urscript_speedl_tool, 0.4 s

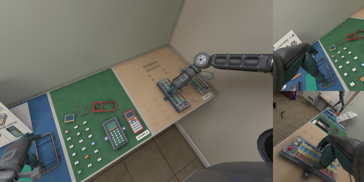R 279 626 359, 0 100 0, -86 0 -51, 55, tips 12 11 124, 22 81 126, 6 82 126, -10 40 66. L -319 519 24, -1 100 0, 51 0 -86, 96, tips 15 12 123, 21 -106 124, 4 -106 125, -13 -107 122. Base. Camera 1499, 6 87 49, 100 -7 0

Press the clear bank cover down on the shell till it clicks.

speedl(in_tool([0.001, -0.001, -0.018, 0.00, 0.00, 0.00]), a=5) # right
rq_move(110) # right
set_thumb([0.010, 0.003, 0.000]) # right
set_index([0.003, 0.000, 0.000]) # right
set_middle([0.000, 0.000, 0.000]) # right
set_ring([0.000, 0.000, 0.000]) # right
speedl(in_tool([0.000, 0.000, 0.000, 0.00, 0.00, 0.00]), a=5) # left
rq_move(0) # left
set_thumb([0.000, 0.000, 0.000]) # left
set_index([0.000, 0.000, 0.000]) # left
set_middle([0.000, 0.000, 0.000]) # left
set_ring([0.000, 0.000, 0.000]) # left
set_base([0.000, 0.000, 0.000])
